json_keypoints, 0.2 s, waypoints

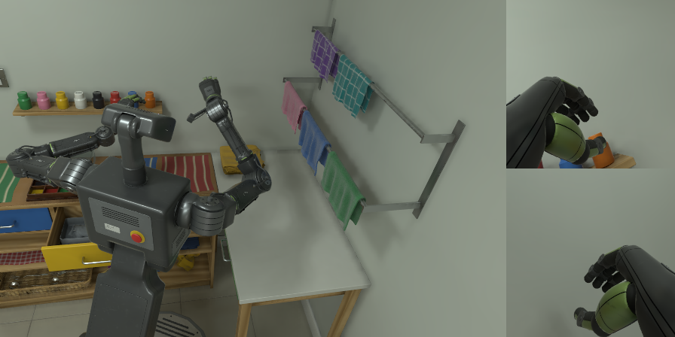R 602 21 695, 82 19 -54, 34 60 72, 37, tips 15 21 124, 21 73 125, 4 73 125, -13 73 122, -28 75 109. L 551 310 579, 93 -14 -34, -35 -8 -93, 30, tips 15 -25 125, 21 -69 125, 4 -69 125, -13 -70 122, -28 -72 109. Base. Camera -687 -517 1383, 77 19 -60, 31 -95 10
{"right": {"points": [503.1, -1.7, 759.6, 592.0, 3.8, 674.4, 611.3, 38.0, 715.6], "thumb": [15.0, 20.9, 123.7], "index": [21.0, 72.9, 125.1], "middle": [4.0, 72.6, 125.1], "ring": [-12.6, 72.8, 121.7], "little": [-27.7, 74.9, 109.3]}, "left": {"points": [439.3, 326.8, 620.1, 542.1, 307.8, 556.2, 559.6, 311.9, 602.4], "thumb": [15.0, -24.7, 124.6], "index": [21.2, -69.2, 125.5], "middle": [3.9, -69.2, 125.3], "ring": [-12.8, -69.7, 121.9], "little": [-27.5, -71.8, 109.3]}, "base": [0.0, 0.0, 0.000]}

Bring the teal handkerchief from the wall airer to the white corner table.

{"right": {"points": [495.0, -4.3, 801.7, 587.7, -3.8, 720.4, 608.2, 26.6, 763.8], "thumb": [15.1, 20.9, 123.7], "index": [21.0, 73.0, 125.1], "middle": [4.0, 73.4, 125.1], "ring": [-12.6, 73.6, 121.8], "little": [-27.6, 75.6, 109.3]}, "left": {"points": [443.9, 319.6, 649.7, 549.7, 295.9, 592.2, 564.6, 299.5, 641.2], "thumb": [15.1, -24.5, 124.6], "index": [21.2, -69.7, 125.5], "middle": [3.9, -70.2, 125.3], "ring": [-12.8, -70.2, 121.8], "little": [-27.5, -72.7, 109.3]}}
